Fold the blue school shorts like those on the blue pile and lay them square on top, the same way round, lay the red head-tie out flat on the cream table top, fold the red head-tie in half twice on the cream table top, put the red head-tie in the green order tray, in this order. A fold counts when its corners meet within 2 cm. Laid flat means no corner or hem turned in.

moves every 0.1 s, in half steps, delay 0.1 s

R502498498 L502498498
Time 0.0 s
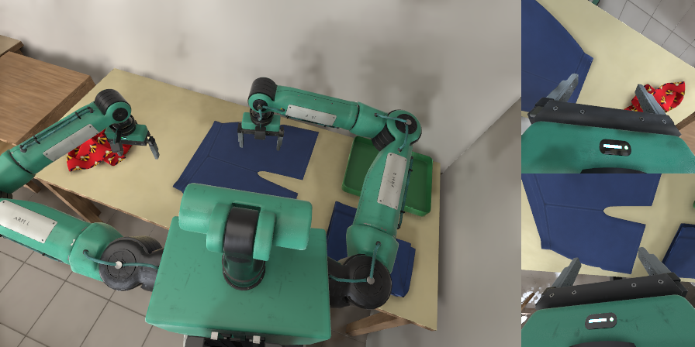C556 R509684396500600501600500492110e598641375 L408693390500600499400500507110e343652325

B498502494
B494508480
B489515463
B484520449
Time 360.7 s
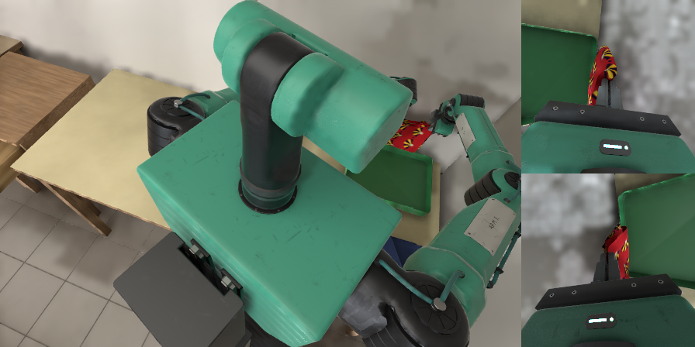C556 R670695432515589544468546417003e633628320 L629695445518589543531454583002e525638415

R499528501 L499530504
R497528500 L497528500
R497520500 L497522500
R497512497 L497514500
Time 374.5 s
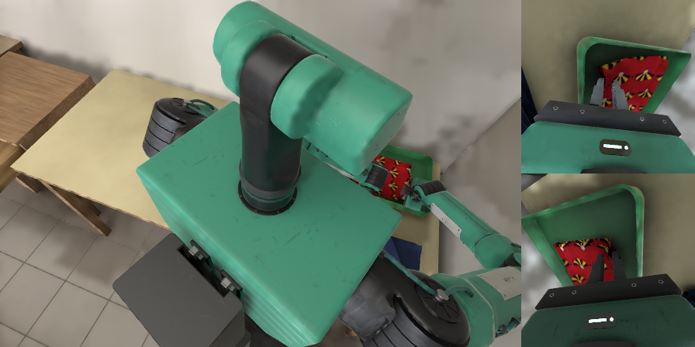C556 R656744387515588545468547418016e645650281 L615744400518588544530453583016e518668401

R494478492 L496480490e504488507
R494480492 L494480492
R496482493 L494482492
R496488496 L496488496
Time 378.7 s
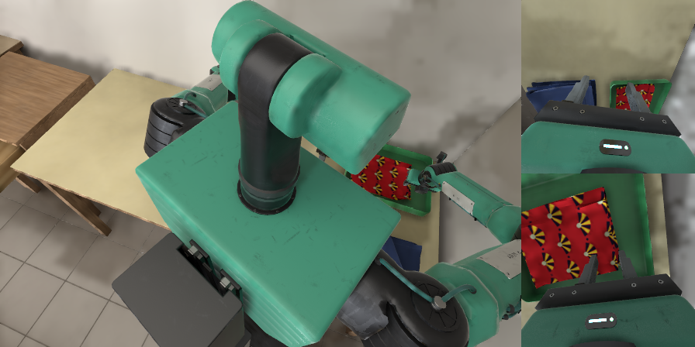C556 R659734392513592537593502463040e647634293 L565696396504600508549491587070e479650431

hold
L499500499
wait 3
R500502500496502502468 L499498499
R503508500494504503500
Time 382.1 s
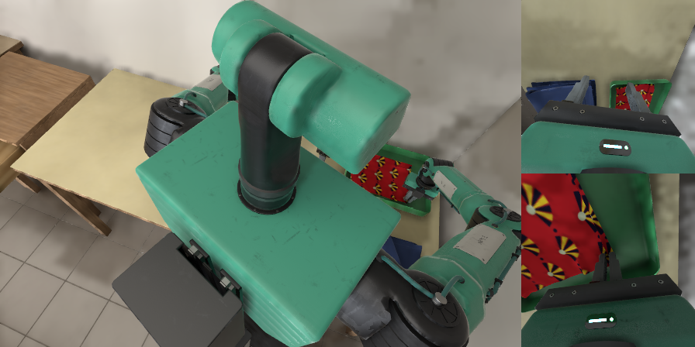C556 R659748384500600500584500446006e637644307 L565696396504600508549491587070e479651431

R499504499
R497504497
R497504497
R497506497
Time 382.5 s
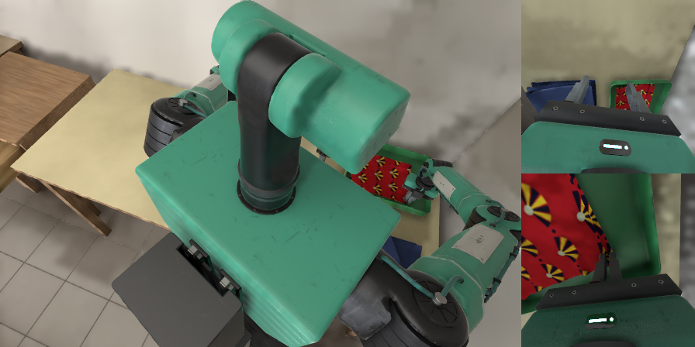C556 R659749384500600500584500446006e636645307 L565696396504600508549491587070e479651431

hold
R497504497
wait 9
R499492499500500500506
R498484496
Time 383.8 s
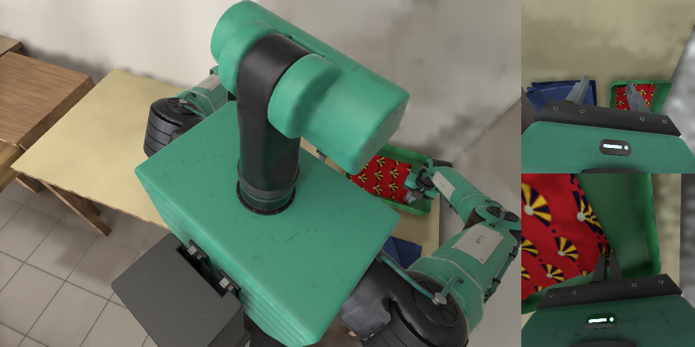C556 R659749384500600500584500446006e636645307 L565696396504600508549491587070e479651431

R499476499
R500468500
R499466504507498496500
R500470506514496494500
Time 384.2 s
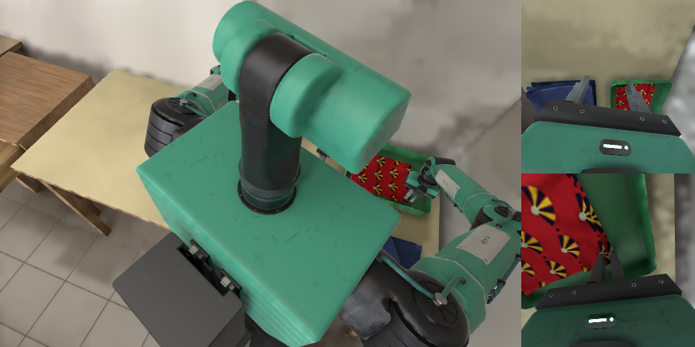C556 R660745384500600500584500446012e638642306 L565696396504600508549491587070e479651431

R499474510520496494500
R499478516521496492500
R498484517520496494500
R498486517517496494500
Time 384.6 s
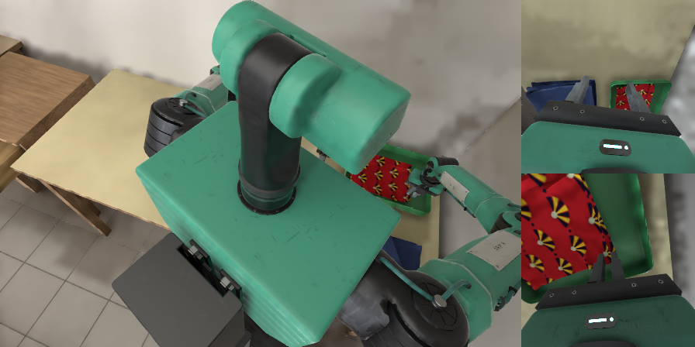C556 R660739386505599513586502449012e643638300 L565696396504600508549491587070e479651431

R498490514513498495500
R499494510510498496500
hold
hold
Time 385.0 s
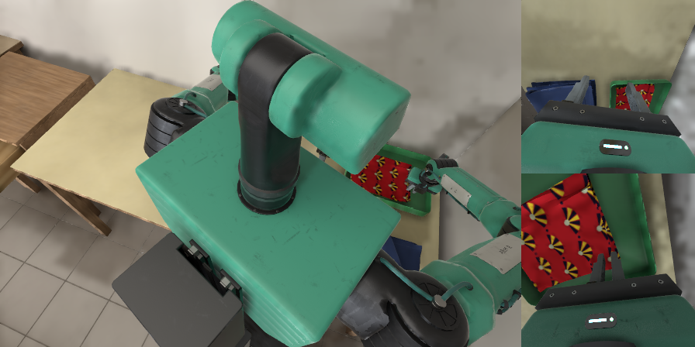C556 R660738390508597523587504451012e644637297 L565696396504600508549491587070e479651431

hold
R490498499499500501516
R482498499496500502500
R473500499493500502500
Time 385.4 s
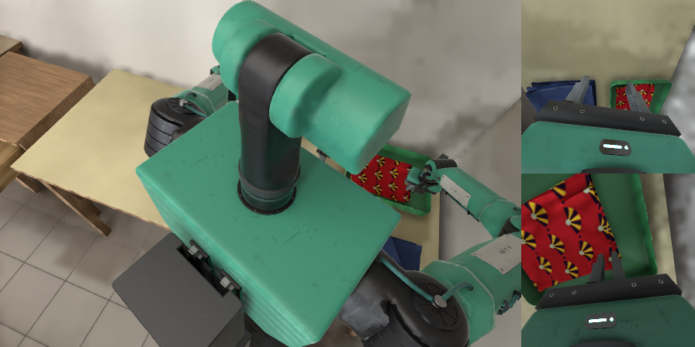C556 R659738390508597523587504451025e644637297 L565696396504600508549491587070e479651431

R470500496492500503500
R467504497492500503500
R470506496490500504500
R473508496490498504500
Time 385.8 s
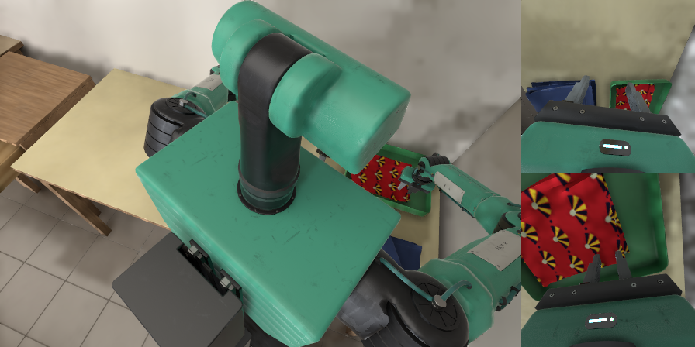C556 R652739390506598517587503451028e643637300 L565696396504600508549491587070e479651431

R476508496490498502500
R477510498490500502500
R480512498489500503500
R486516495487498505500
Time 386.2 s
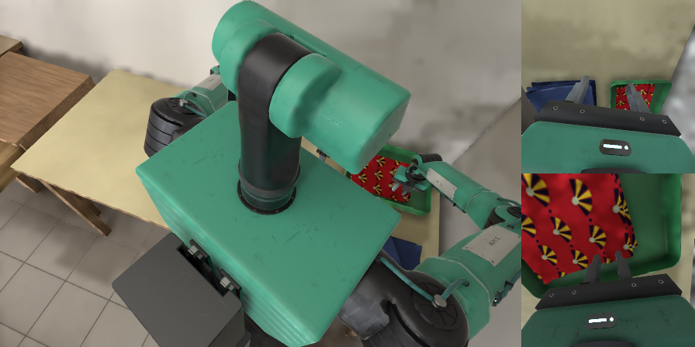C556 R648741390503599509587502451028e641638304 L565696396504600508549491587070e479651431

R486520495487496505500
R490522496490498504500
R494518497494498503500
R498514496497500500500
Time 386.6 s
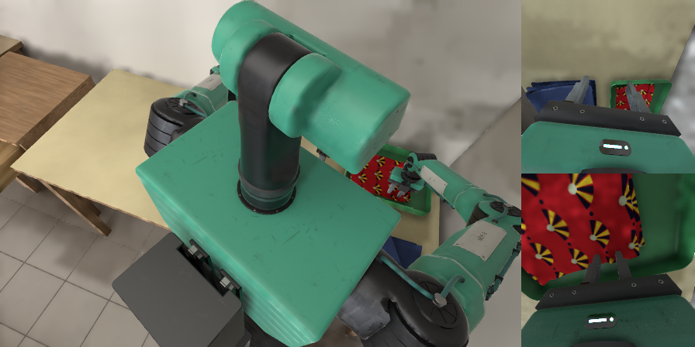C556 R646746389500600501588501453028e636642309 L565696397504600508549491587070e479651431

R499508499
R499502499
hold
hold
hold
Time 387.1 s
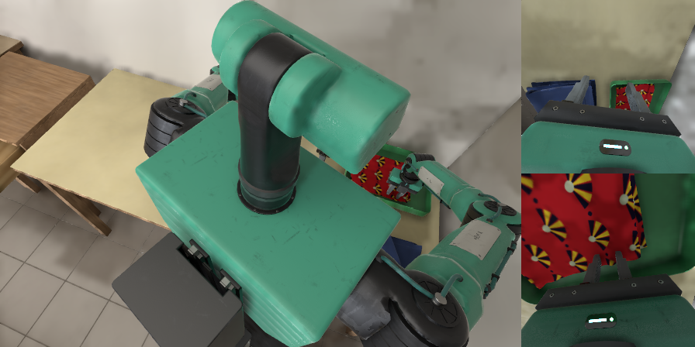C556 R646748389500600500588500453028e635644310 L565696396504600508549491587070e479651431

hold
R500498497
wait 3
R500498497500500500488
R501500499
hold
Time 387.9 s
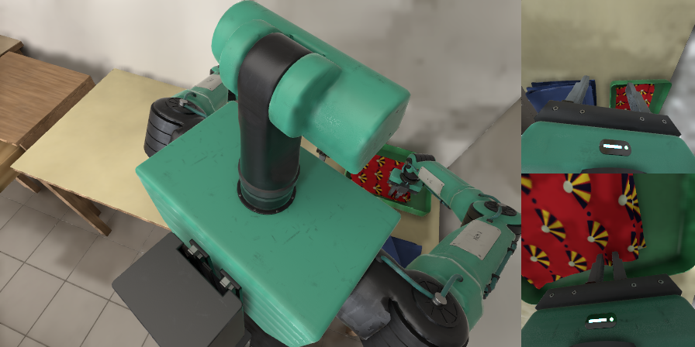C556 R646748389500600500588500453016e635644310 L565696396504600508549491587070e479651431

hold
hold
R500498497500500500492
R501498496500500500492
R501498496500500500495
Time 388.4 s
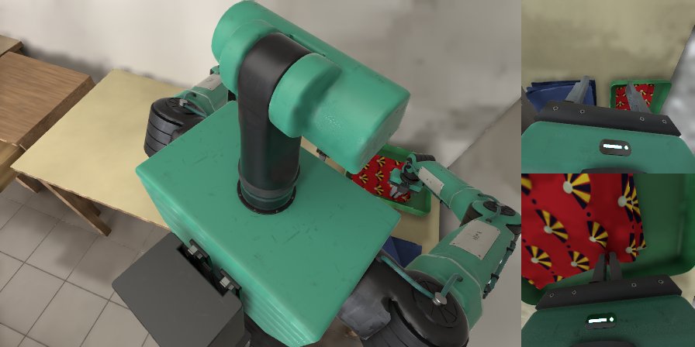C556 R646748389500600500588500453006e635644310 L565696396504600508549491587070e479651431

hold
hold
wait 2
R500498500
R500496503
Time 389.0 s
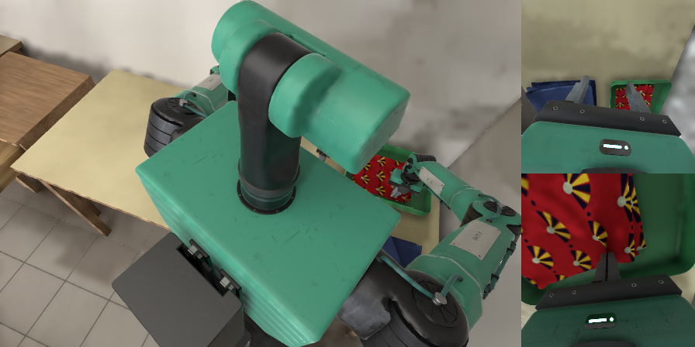C556 R647748389500600500588500453002e635644310 L565696396504600508549491587070e479651431

R500496503
R502496504
R502496504
R500496503
